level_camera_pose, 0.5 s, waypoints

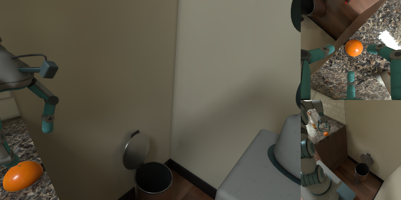R -268 196 265, 1 100 0, -52 0 -85, 93, tips 0 -57 179, 49 28 178, -49 28 178. Camera 1197, 0 39 92, 100 1 0
R433549316501600500448500415093t500500500i500500500m500500500

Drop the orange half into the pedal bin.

R432554314500600500447500415069t500508498i490494498m510495498
